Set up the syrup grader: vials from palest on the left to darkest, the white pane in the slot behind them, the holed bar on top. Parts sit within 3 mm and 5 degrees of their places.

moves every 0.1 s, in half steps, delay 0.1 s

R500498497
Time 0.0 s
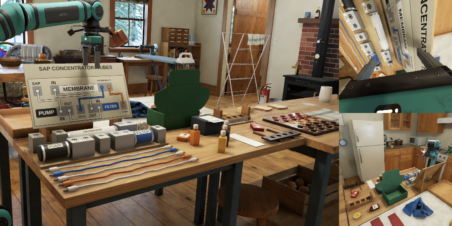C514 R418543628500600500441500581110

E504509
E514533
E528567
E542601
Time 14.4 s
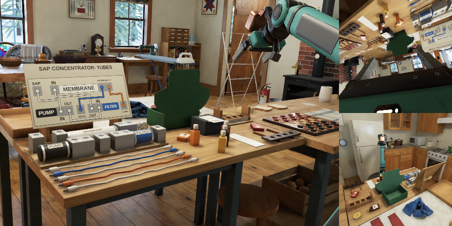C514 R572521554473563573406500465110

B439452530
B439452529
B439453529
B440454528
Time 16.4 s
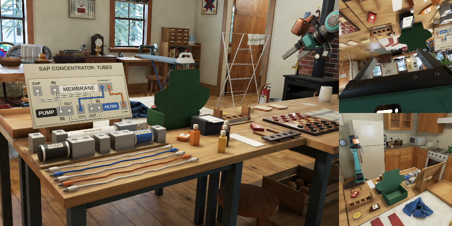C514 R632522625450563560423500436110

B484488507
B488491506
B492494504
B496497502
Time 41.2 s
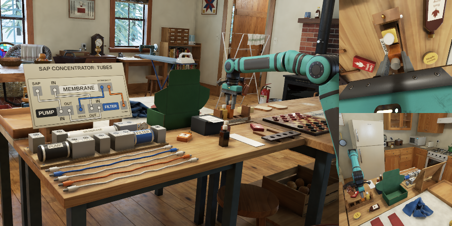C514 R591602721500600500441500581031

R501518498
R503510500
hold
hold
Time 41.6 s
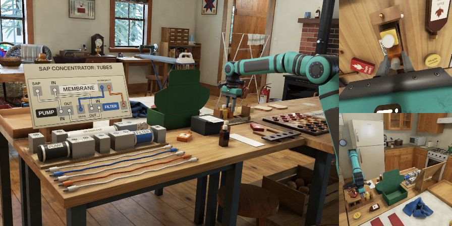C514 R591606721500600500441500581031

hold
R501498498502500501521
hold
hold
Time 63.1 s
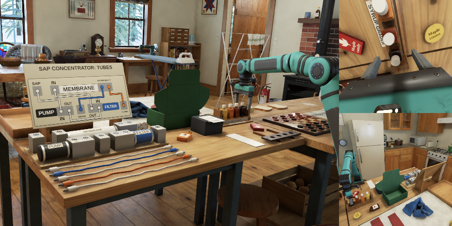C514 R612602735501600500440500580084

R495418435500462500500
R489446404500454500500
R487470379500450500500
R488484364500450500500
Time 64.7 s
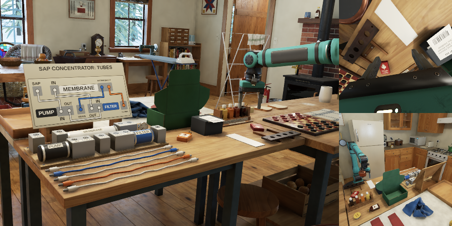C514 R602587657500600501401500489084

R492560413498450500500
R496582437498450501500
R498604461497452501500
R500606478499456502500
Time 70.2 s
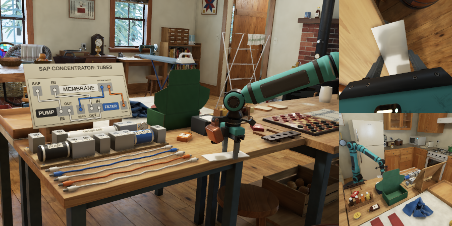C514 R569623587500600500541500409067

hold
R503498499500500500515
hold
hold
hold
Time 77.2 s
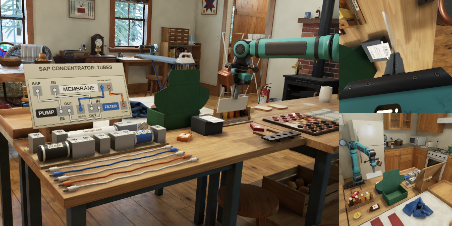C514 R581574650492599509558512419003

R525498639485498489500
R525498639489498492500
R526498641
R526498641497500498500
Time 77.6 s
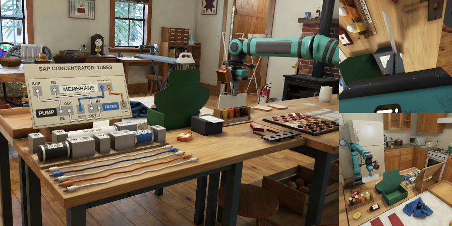C514 R584574673498600501559502420003

R525498641498500499500
R523498641
R523496641
R523496641
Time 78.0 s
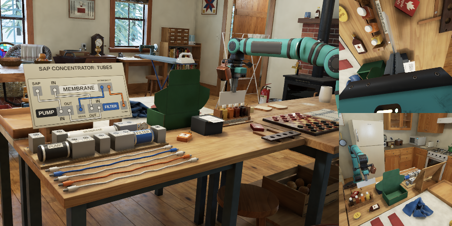C514 R588574696499600499559500420003

R524496642
R523506637
R522520628
R516534599
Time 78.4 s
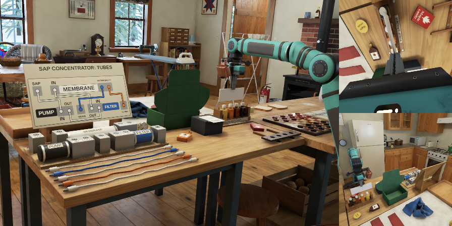C514 R591574719499600499559500420003

R512544561
R507540528
R504526508
R504510501
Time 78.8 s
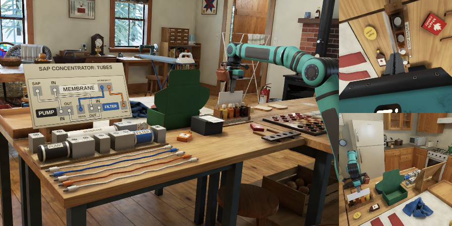C514 R593581729499600499559500420003

hold
hold
hold
R501516498
R502536497
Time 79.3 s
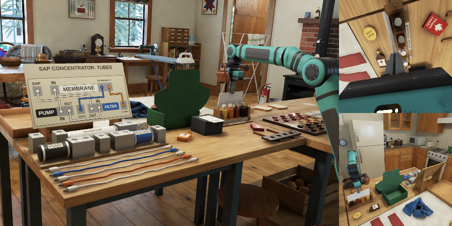C514 R593582729499600499559500420003

R502558497
R502566497
R504564498
R504554498
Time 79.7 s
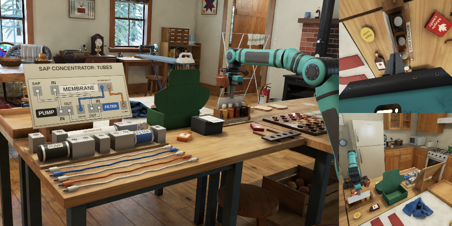C514 R593590729499600499559500420003

R503540500
R501528498
R501520498
R502514497
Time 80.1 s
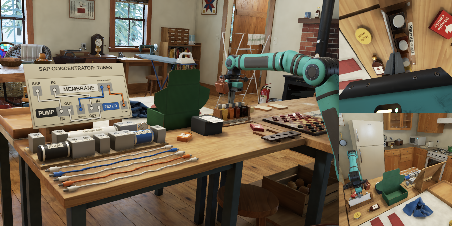C514 R593598729499600499559500420003

R503510500
R503508500
hold
hold
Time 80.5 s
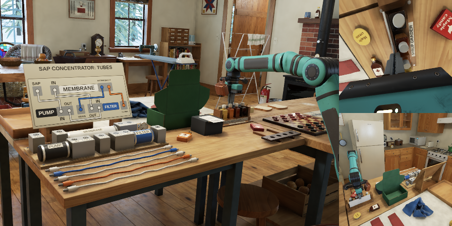C514 R593601729499600499559500420003

hold
hold
R501498498500500500510
hold
hold
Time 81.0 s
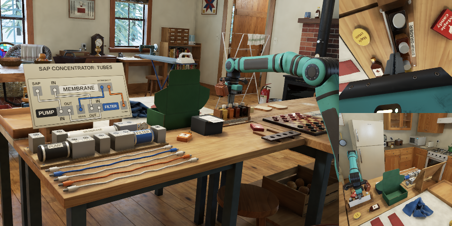C514 R593601729499600499559500420004

hold
R504486498
R504468498
R503452500
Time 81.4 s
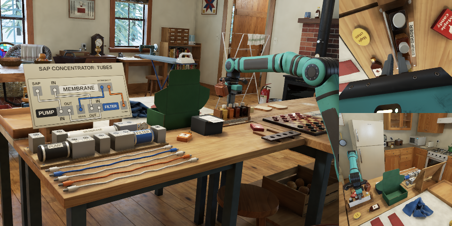C514 R593601729499600499559500420013

R503446500
R503456500
R503472500
hold
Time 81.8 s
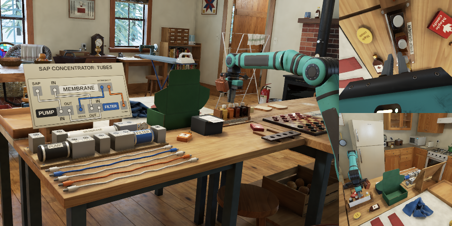C514 R593594729499600499559500420013

hold
hold
R504496495500500500540
R514490481500500500540
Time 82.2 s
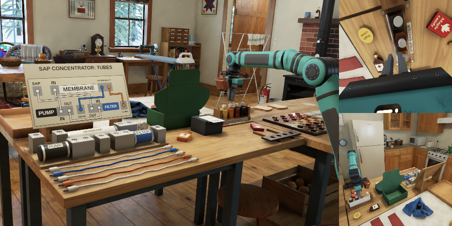C514 R593593729499600499559500420013

R529482461500500500540
R552480434500500500540
R569482410
R582490392
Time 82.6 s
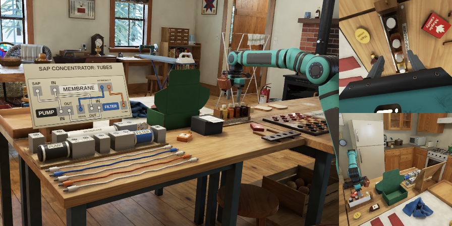C514 R596591724499600499559500420073

R586494384
R588496381
R588496381
R588496381
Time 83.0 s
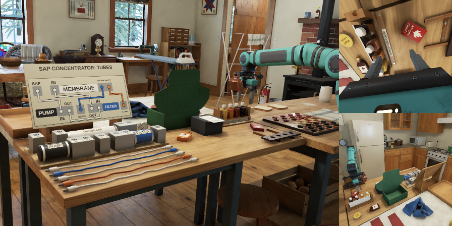C514 R609590707499600500559500420073

R588498381
R590498382
R590498382
R590498382
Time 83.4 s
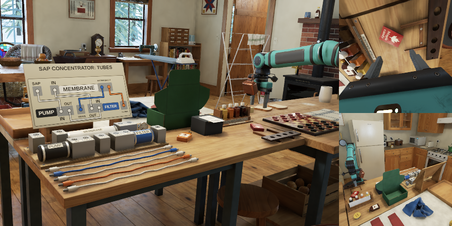C514 R623590688499600500559500420073

R587502383501500498500
R583520387
R577544396
R564576418
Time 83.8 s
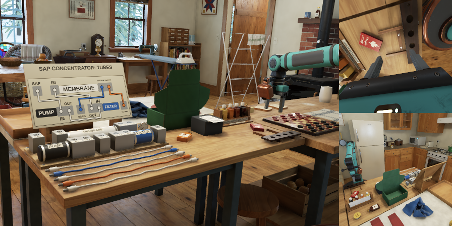C514 R637591669499600500559501420073

R544598443
R525594466498500499500
R512578484
R505546494
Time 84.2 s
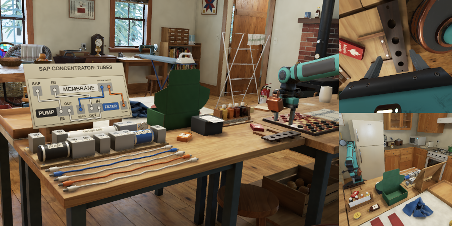C514 R645605658500600500559500420073

hold
hold
hold
hold
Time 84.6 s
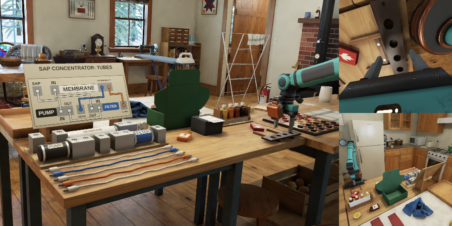C514 R646611657500600500559500420073

R503514500
R503528500
R503540500
R503540500
R503534500
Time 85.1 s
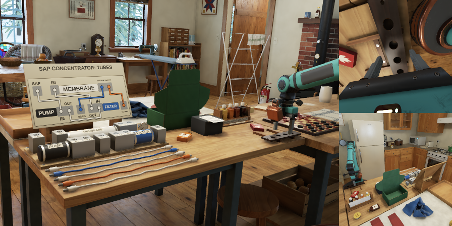C514 R646615657500600500559500420073

R504526498
R502516497
hold
hold
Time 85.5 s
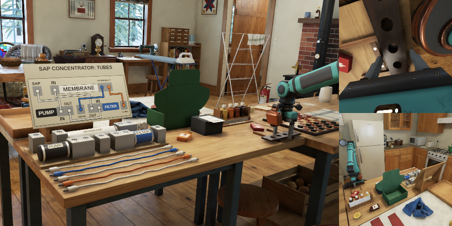C514 R646620657500600500559500420073

hold
R503498500500500500460
R503498500500500500460
R503498500500500500460
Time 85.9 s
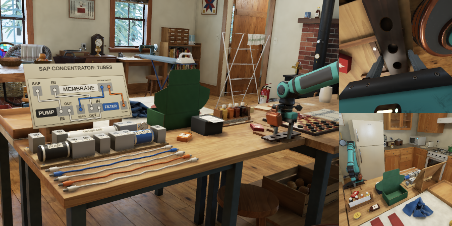C514 R646620657500600500559500420056

R503496500500500500490
R503494500502500501490
R501474498502500501490
R501450498
R500414500
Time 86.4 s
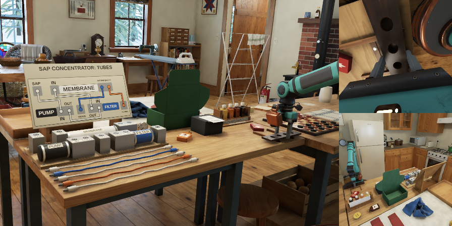C514 R646620657500600500559500420055

R500388503
R493374512
R483374527
R462392551
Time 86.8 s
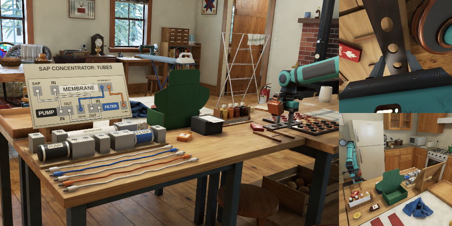C514 R646604658500600501559501420055

R444416576
R431448596
R424474606
R421490611
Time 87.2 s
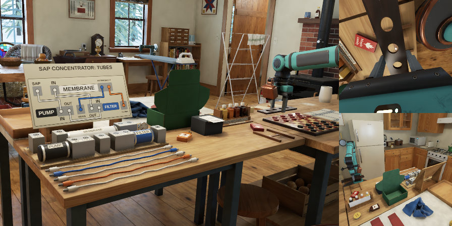C514 R638589668500600500559500420055

R420496612
R418498611
R418498611
R420500612
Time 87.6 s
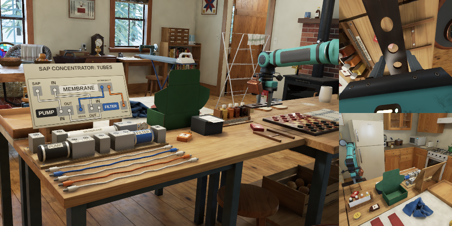C514 R625588686500600500559500420055

R420498612
R420498612
R418500611
R420504608
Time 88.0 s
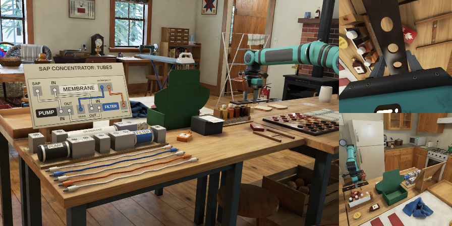C514 R611588705500600500559500419055

R427510603
R445518578
R465524551
R485520524
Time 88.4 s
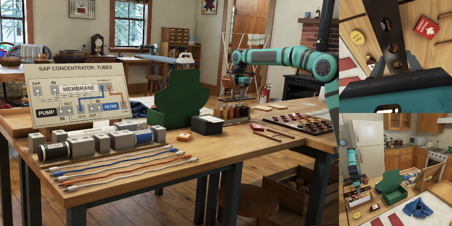C514 R599590721500600500559500420055

hold
hold
hold
hold
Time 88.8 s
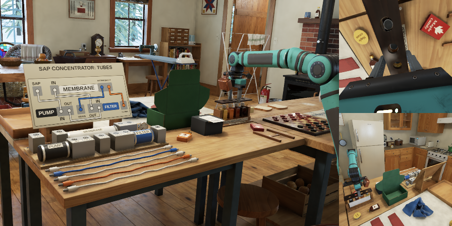C514 R596593724500600500559500420055

R502508497
R502516497
R502520497
R501520498
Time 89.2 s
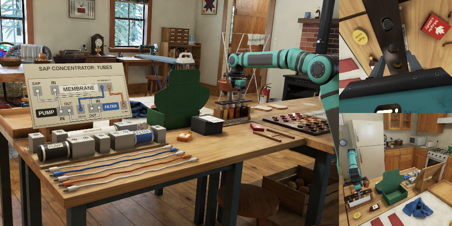C514 R596595724500600500559500420055

R501518498
R501518498
R501516498
R504516498
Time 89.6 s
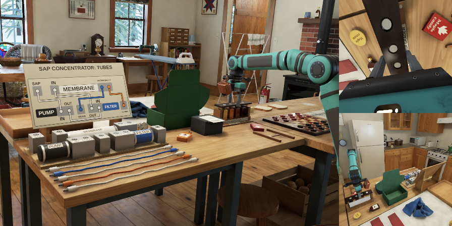C514 R596598724500600500559500420055

R504518498
R503518500
R503514500
hold
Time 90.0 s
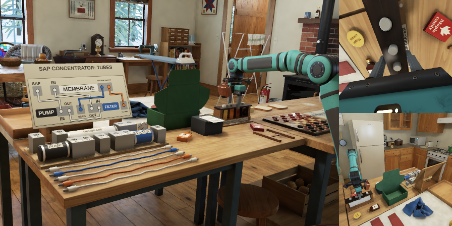C514 R596601724500600500559500420055

hold
hold
R501500498500500500521
hold
hold
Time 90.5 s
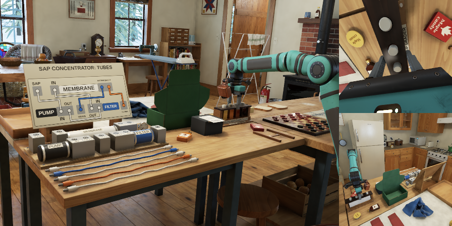C514 R596602724500600500559500420067

hold
R504484498
R504462498
R511434488
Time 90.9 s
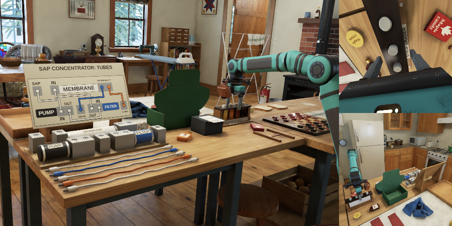C514 R596601724500600500559500420076

R525412469
R542404444
R558408421
R568420408
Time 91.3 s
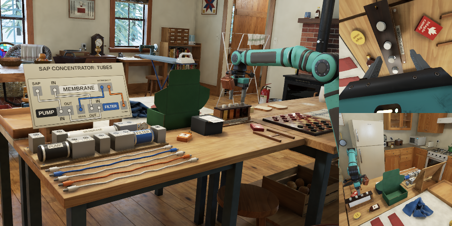C514 R600589719500600500559500420076

R573428405
R567440413
R552452429
R534468453
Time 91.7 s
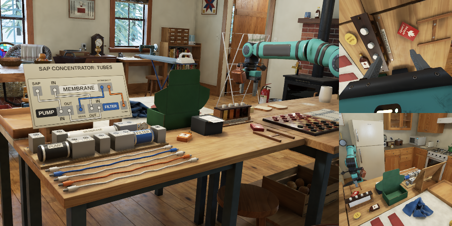C514 R611577704500600501559501420076

R519482474
hold
hold
hold
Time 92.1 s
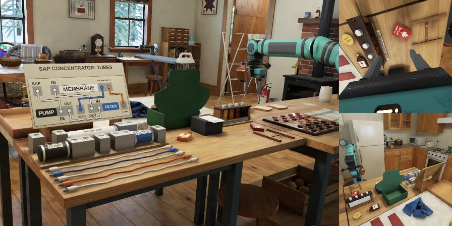C514 R614575700500600500559500420076

hold
hold
hold
hold
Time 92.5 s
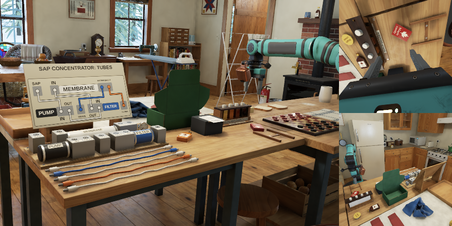C514 R614575700500600500559500420076

hold
hold
hold
hold
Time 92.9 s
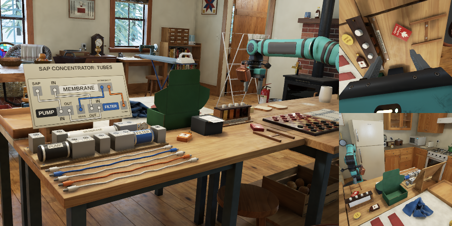C514 R614575700500600500559500420076

done
